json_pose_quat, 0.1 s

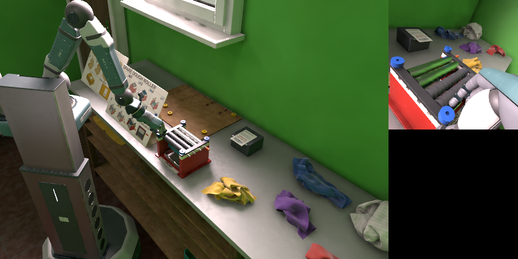R 82 -434 1004, 28 -12 -95, -38 -92 0, 22, tips 15 21 124, 15 72 125, 6 43 73. Base. Camera -1051 -747 1890, 80 11 -59, 15 -99 2
{"arm": {"position": [0.082, -0.434, 1.004], "rotation": [0.032, 0.969, -0.194, 0.150], "gripper": 0.022, "thumb": [0.015, 0.021, 0.124], "index": [0.015, 0.072, 0.125], "middle": [0.006, 0.043, 0.073]}, "base": [0.000, 0.000, 0.000]}

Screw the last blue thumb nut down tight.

{"arm": {"position": [0.083, -0.434, 1.022], "rotation": [0.035, 0.985, -0.129, 0.104], "thumb": [0.014, 0.021, 0.124], "middle": [0.006, 0.043, 0.074]}, "base": [0.000, 0.000, 0.001]}
